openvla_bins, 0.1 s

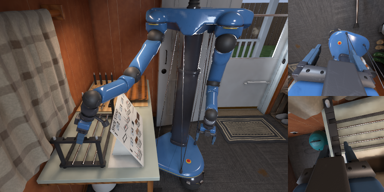R -295 193 770, -37 81 46, -1 -50 87, 50. L 424 308 1130, 1 86 50, -94 -16 29, 94. Base. Camera 1549, -1 -86 -50

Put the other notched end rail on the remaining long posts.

130 120 128 129 131 130 136 128 128 128 128 128 128 255 128 128 128
